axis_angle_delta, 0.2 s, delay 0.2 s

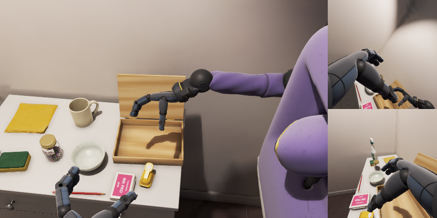R 487 -299 210, 34 63 -70, 90 -42 6, 83, tips 17 -11 104, 26 92 107, 7 92 107. L 503 56 431, -17 -97 -19, -97 20 -11, 83, tips 17 11 104, 26 -92 107, 7 -92 107. Camera 379 268 844, 7 -70 -71, -99 -11 1

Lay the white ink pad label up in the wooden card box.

right position: 4.4 5.4 -4.8; rotation: -0.73 0.22 0.65 17.3
left position: 0.0 0.0 0.0; rotation: -0.53 -0.80 -0.29 0.1
